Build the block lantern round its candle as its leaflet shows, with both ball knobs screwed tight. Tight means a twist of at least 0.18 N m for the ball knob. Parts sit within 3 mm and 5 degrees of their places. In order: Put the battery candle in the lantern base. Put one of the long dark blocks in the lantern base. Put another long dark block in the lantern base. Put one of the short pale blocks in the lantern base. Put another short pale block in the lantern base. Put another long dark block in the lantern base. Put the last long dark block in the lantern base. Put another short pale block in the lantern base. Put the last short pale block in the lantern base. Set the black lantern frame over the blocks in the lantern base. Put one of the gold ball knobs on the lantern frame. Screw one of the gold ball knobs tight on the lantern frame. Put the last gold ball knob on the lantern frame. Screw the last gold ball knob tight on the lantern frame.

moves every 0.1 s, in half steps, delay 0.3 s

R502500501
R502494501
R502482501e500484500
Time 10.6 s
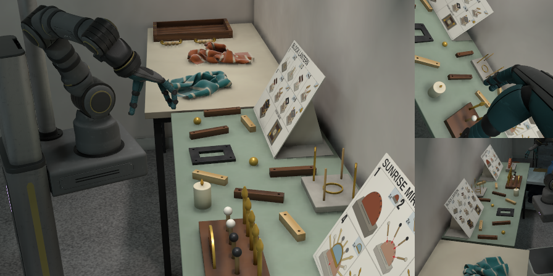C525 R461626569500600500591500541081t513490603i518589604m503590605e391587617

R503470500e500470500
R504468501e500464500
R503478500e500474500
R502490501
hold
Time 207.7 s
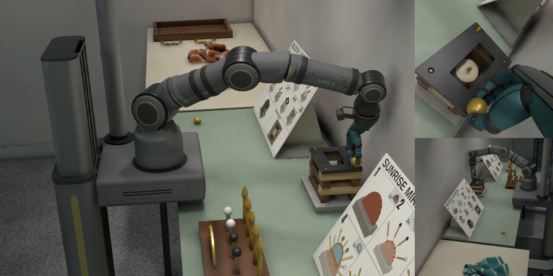C525 R589674589501594466496534594022t513522604i518556605m503557604e516610588

R508500499500628500500
R510500498500630500500
R508500496500630497500
R507500495498630499500
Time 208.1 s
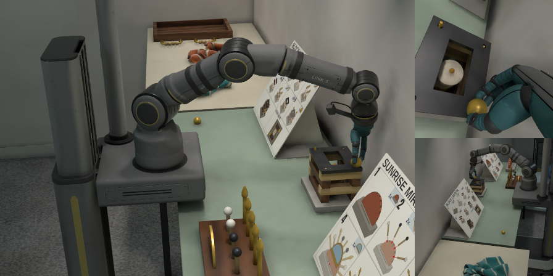C525 R589674590482594470548535581021t512522604i517556605m503556605e513604589

R505500494498632499500
R505500491500632500500
R502502491500632500500
R500502490498630499500
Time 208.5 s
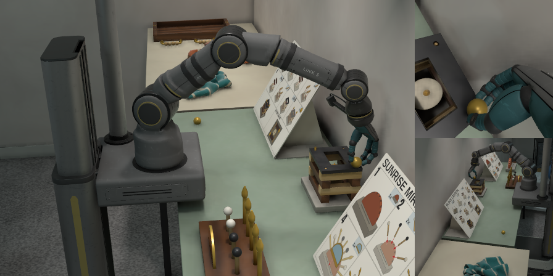C525 R590674590466594491591535524021t512522604i517556605m503556605e509598595

R499500492498630499500
R498500493498620499500
R498500493497600500500
R498500496499568502500
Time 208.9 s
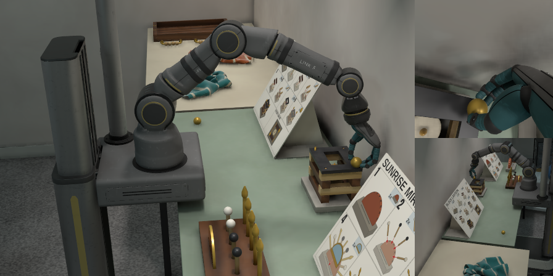C525 R590674589470594518581535453021t512522604i517556605m503556605e509596604

R500500497499536502500
hold
Rt503516495i500491497m501495498
Rt503513496i500493498m501496498
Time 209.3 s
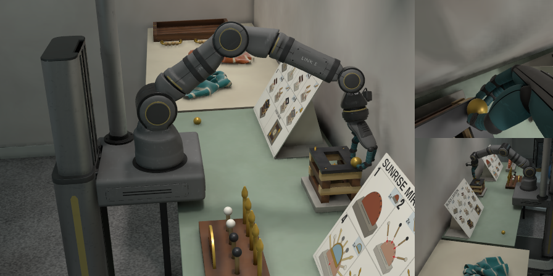C525 R591674589484594530545534417021t512522604i517556605m503556605e511598611

R500502500500500500500
hold
R500500500
Rt503515496i499492498m500495499
Rt502508498i499496499m500498499
Rt500499500i500499500m500499500
Ri500501500m500501500
Rt500498500i500501500m500502500
Rt500498500i500502500m500503500
Rt500498500i500503500m500503500
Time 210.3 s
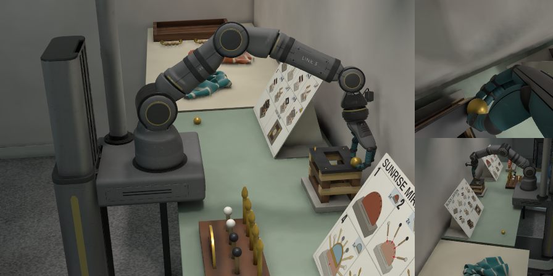C525 R590674589485594530542534416022t512522604i518556605m503557605e511598612

Rt500497500i500504500m500503500
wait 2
Rt500498500
R501500498500488500500t501499500i500501500
R502498501500468500500m500501500
R503498503500438500500
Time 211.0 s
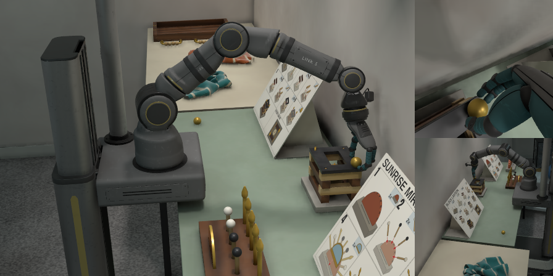C525 R591674589485594530542534416032t512517604i518561605m503562605e511598612

R503496505500406500500i500501500
R503496505500384500500
R502498507500372500500
R501498508500370500500
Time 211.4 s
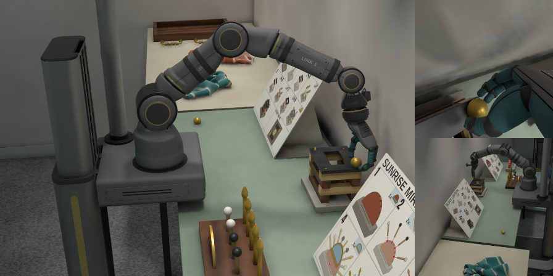C525 R591674589480594527555534424034t513516604i518562605m503563605e510597610

R499498507502370501500
R496498507502370501500
R495498506502368501500
R493498505501368498500
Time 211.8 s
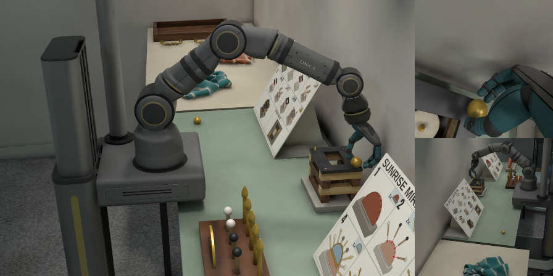C525 R591674590466594507591534479034t513516604i518563605m503563605e509595602

R493500502503368500500
R493502502503370500500
R492502501502370501500
R492502501500382500500
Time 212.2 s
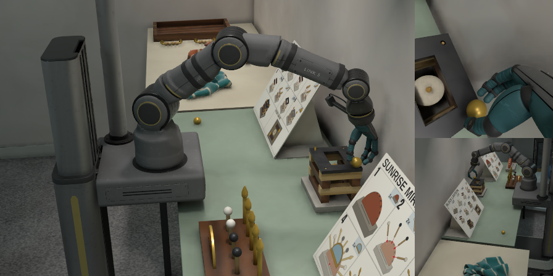C525 R590674590470594481580535549034t513516604i518563605m503563605e510599593

R491502498500402500500
R494502498500432500500
R497502497500464500500
Ri500501501
